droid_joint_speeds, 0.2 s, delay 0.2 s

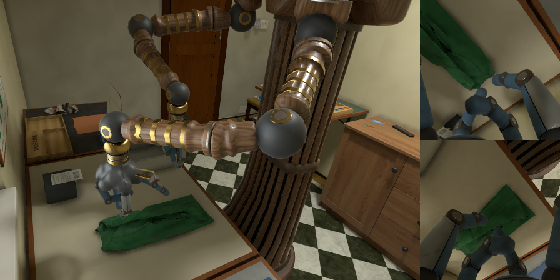R joints 15 83 -117 114 71 -69 6, 466 58 958, 0 0 -100, -14 99 0, 22, tips 0 -19 177, 146 0 157, 0 23 179, 26 0 113. L joints 50 69 -99 91 69 -81 -38, 701 274 954, 0 -1 -100, -13 99 -1, 21, tips 0 19 177, 146 0 157, 0 -22 179, 26 0 113. Torso joints 503. Base. Camera 759 968 1568, -38 -80 -47, -92 38 9

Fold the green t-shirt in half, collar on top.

[0.06, 0.02, 0.01, 0.00, 0.03, 0.00, -0.07, 0.89, 0.000, 0.000, 0.000, 0.000, 0.000, 0.000, 0.000, 0.000, 0.000, 0.000, 0.000, 0.000, 0.04, 0.02, 0.01, 0.01, 0.02, -0.01, -0.04, 0.89, 0.000, 0.000, 0.000, 0.000, 0.000, 0.000, 0.000, 0.000, 0.000, 0.000, 0.000, 0.000, 0.000, 0.000, 0.000, 0.00]
